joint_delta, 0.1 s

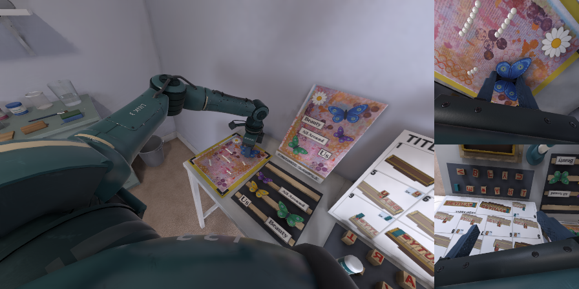R joints 117 62 -95 110 -71 104 -130, 397 -286 269, 0 0 -100, 0 100 0, 110. L joints 91 25 -111 70 98 -71 -40, 562 164 19, 1 0 -100, 99 11 1, 37. Torso joints 353. Base. Camera 100 44 486, 62 39 -68, 53 -85 0

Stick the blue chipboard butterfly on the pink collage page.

L500500500500500500500515 B500500500
